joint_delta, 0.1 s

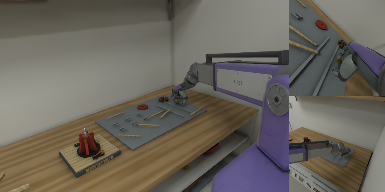R joints 31 79 154 25 -49 -44, 696 -302 28, 0 0 -100, 100 2 0, 0, tips 18 36 103, 19 60 104, 7 34 77, -8 30 70, -17 30 62. Torso joints 698. Base. Camera -27 439 498, 76 -54 -37, -60 -79 -7

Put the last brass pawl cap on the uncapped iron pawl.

R486505500515482467500t500502499i500498499m500500500r500499499l501500500 B500500500
